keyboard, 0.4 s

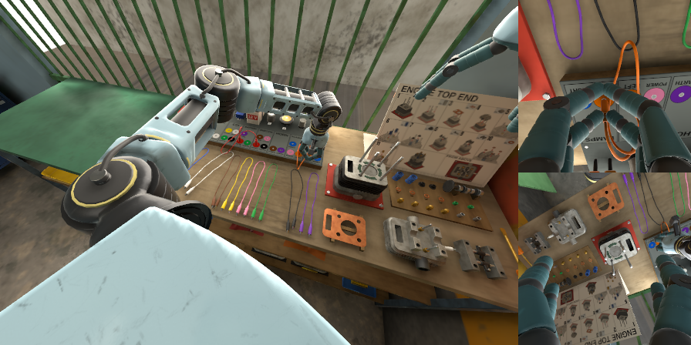R 353 171 272, 0 100 0, -74 0 68, 112, tips 19 -66 131, 19 66 131, -19 66 131, -19 -66 131. L 197 516 469, 3 99 12, -93 -1 38, 0, tips 19 5 131, 19 -7 132, -19 -8 131, -19 9 131. Base. Head 43 54. Camera 1399, 0 81 59, 100 0 0

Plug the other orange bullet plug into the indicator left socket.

L> f5 w1 k8 j3 index 0 -2 0
